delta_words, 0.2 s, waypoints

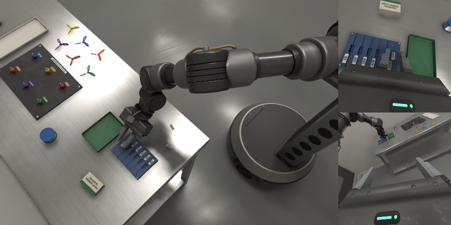R 412 608 912, -73 40 -55, -55 12 82, 110. L -158 888 317, -53 68 -50, -69 0 72, 26. Camera 925, 1 90 44, 100 -1 0

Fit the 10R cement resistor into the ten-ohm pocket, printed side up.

R right 0 L right 10 up 25 away 10 cw 13
